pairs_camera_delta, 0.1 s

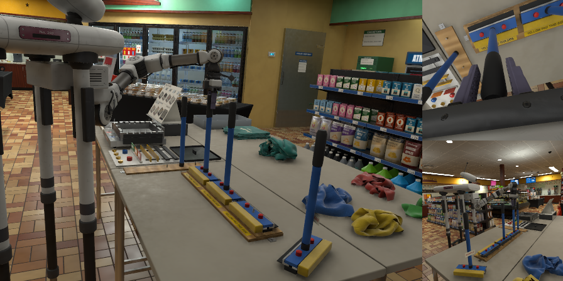R 1 -162 1559, -8 97 23, 31 24 -92, 40. Base. Camera 583, 6 -97 -24

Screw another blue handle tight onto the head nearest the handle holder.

rotation rx=+2.5 ry=-30.0 rz=-7.3 | base forward=+0 left=+0 turn_left=+0.0
